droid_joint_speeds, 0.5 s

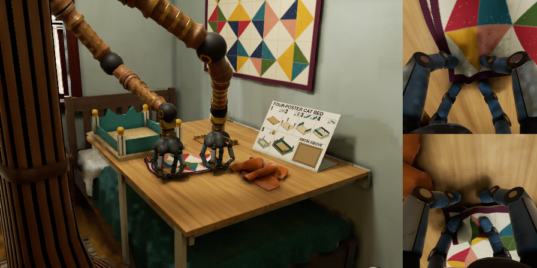R joints 41 60 -125 68 69 -49 -74, 632 -281 23, 0 0 -100, -47 88 1, 58, tips 0 -37 179, 38 0 179, 0 41 179, -41 -1 178. L joints -5 40 -99 69 42 -69 -71, 408 -195 23, 1 0 -100, 93 36 1, 59, tips 0 40 179, 40 -1 179, 0 -39 179, -39 0 179. Torso joints 671. Base. Camera -493 -1335 645, 67 69 -29, 72 -69 2

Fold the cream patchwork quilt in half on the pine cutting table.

[0.00, 0.00, 0.00, 0.02, -0.02, 0.00, 0.03, 0.79, 0.000, 0.016, 0.000, -0.017, 0.000, 0.000, -0.001, -0.011, 0.000, 0.013, -0.001, 0.001, 0.00, 0.01, 0.01, -0.01, 0.01, 0.00, -0.02, 0.79, 0.000, -0.016, 0.001, -0.013, 0.000, 0.001, 0.000, 0.015, 0.000, 0.017, 0.000, 0.000, 0.000, 0.000, 0.000, 0.000]
